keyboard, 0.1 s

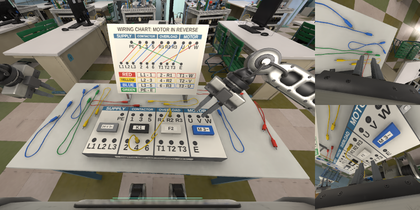R 163 316 234, -52 84 -14, 70 32 -64, 21. L -477 321 344, 2 91 42, 2 -42 91, 21. Base. Head 0 50. Camera 494, 0 77 64, 100 0 0

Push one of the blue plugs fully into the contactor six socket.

R> d25 r1 w6 i3 q4 l3 L> a6 f6 w3 i2 q5 l3
